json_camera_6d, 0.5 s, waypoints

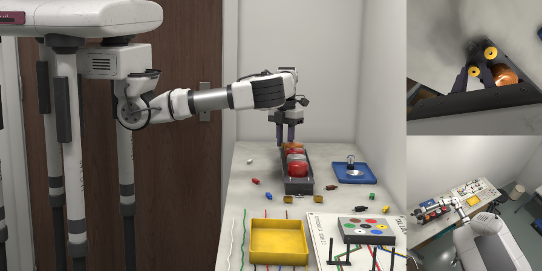R 274 28 1874, 1 97 22, 74 14 -66, 30. Base. Camera 1389, 0 -97 -24
{"arm": {"position": [0.274, 0.028, 1.874], "rotation": [0.676, -0.172, 0.717, 0.737, 0.141, -0.661], "gripper": 0.030}, "base": [0.000, 0.000, 0.000]}

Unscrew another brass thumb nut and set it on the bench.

{"arm": {"position": [0.274, 0.028, 1.875], "rotation": [0.925, 0.081, -0.372, -0.381, 0.210, -0.901], "gripper": 0.030}, "base": [-0.001, 0.000, 0.000]}
